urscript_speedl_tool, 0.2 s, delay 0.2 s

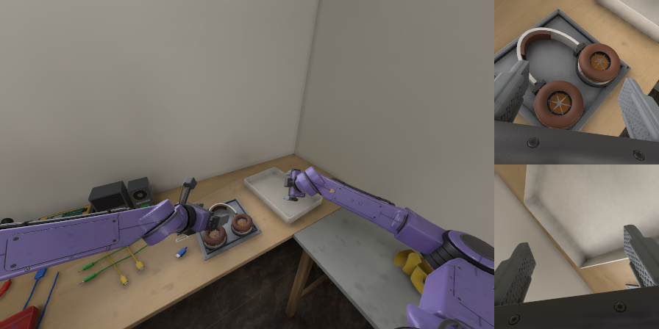R 180 449 572, -11 67 74, -15 72 -68, 94. L -114 411 381, 34 63 69, 90 0 -44, 94. Base. Camera 571, 0 51 86, 100 0 0

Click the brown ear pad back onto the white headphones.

halt
